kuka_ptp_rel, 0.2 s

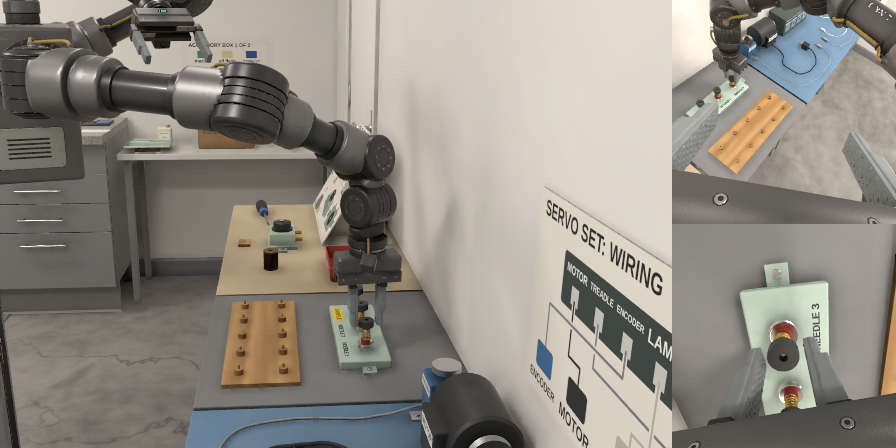R joints 90 44 -120 70 -62 10 38, 573 -457 875, 0 0 -100, -99 16 0, 34. L joints 113 11 -61 134 -64 -6 -32, 320 -107 1311, 16 -80 -58, -98 -20 0, 110. Torso joints 794. Camera 112 -1526 1389, 34 90 -28, 94 -35 1

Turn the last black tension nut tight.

R: PTP_REL {A1 1.64, A2 -0.70, A3 -3.95, A4 0.60, A5 2.46, A6 1.76, A7 -21.58}
